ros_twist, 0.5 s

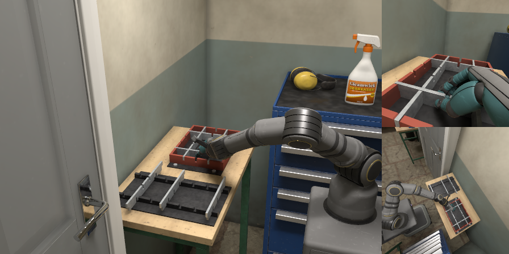R 572 -123 25, 66 -16 -73, -9 -99 14, 0, tips 13 33 104, 20 45 105, 5 45 105. Base. Camera 173 1078 731, 30 -85 -43, -95 -32 -2

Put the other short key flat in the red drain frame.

twist: {linear: {x: 0.002, y: 0.002, z: 0.030}, angular: {x: 0.00, y: 0.00, z: 0.01}}
gripper: {position: 0.006}
thumb: {thumb_x: -0.008, thumb_y: -0.078, thumb_z: 0.044}
index: {index_x: 0.009, index_y: 0.040, index_z: 0.018}
middle: {middle_x: 0.004, middle_y: 0.051, middle_z: 0.034}
cmd_vel: {linear: {x: 0.000, y: 0.000}, angular: {z: 0.000}}
